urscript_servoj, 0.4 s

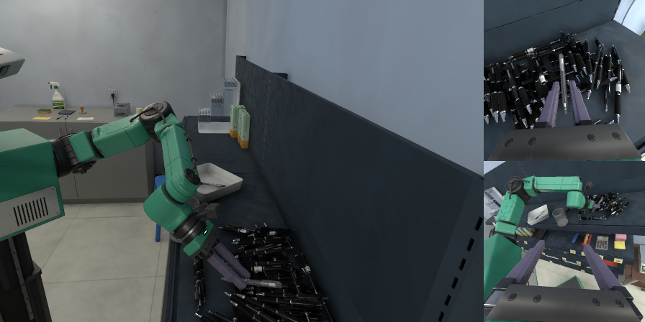R joints 22 95 8 126 -30 63 -14, 311 -79 251, 18 85 -50, 82 -41 -39, 80. L joints -56 136 50 93 -117 57 81, 613 252 32, 71 28 -64, 37 -93 0, 20. Torso joints 865. Camera 897 -178 511, -53 76 -38, 80 59 5
servoj([0.3879, 1.6624, 0.1363, 2.1991, -0.5212, 1.0915, -0.2438]) # right
rq_move(0) # right
servoj([-0.9712, 2.3691, 0.8796, 1.6165, -2.0451, 0.9977, 1.4057]) # left
rq_move(191) # left
set_torso([0.865])

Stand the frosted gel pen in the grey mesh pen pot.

servoj([0.3872, 1.6632, 0.1364, 2.1988, -0.5204, 1.0913, -0.2447]) # right
servoj([-0.9717, 2.3709, 0.8802, 1.6148, -2.0429, 0.9984, 1.4044]) # left
rq_move(255) # left
